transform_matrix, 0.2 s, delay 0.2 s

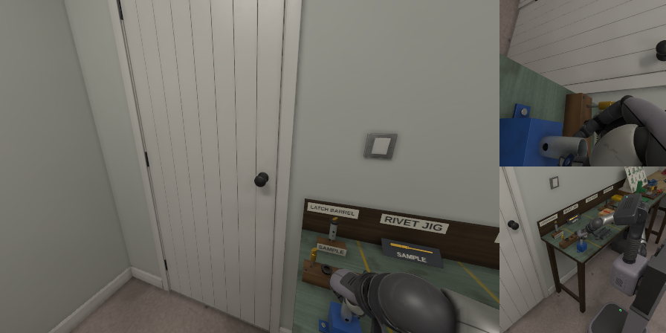R 458 -89 95, 27 -27 -92, 71 70 1, 8, tips 13 24 104, 13 53 105, 6 38 53, -8 36 47. Base. Camera 139 28 488, 91 31 -28, 32 -95 0
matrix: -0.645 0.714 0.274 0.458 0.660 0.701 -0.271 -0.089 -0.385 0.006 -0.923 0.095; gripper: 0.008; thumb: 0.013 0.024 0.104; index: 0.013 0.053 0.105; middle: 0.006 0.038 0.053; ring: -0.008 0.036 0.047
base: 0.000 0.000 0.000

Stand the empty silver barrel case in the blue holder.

matrix: -0.645 0.714 0.273 0.457 0.660 0.700 -0.271 -0.089 -0.385 0.006 -0.923 0.094; gripper: 0.009; thumb: 0.013 0.022 0.104; index: 0.013 0.055 0.105; middle: 0.006 0.037 0.054; ring: -0.008 0.035 0.047
